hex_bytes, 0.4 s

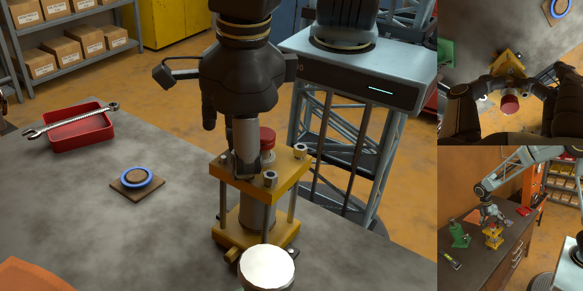R 26 338 442, 0 100 7, -12 -7 99, 11, tips 0 -19 157, 30 95 176, 0 15 159, -30 95 176. Base. Camera 1398, 0 58 81, 100 0 0

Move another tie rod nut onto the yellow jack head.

804805812800800800FFF8007D780D80080080080082781F800800800800800800
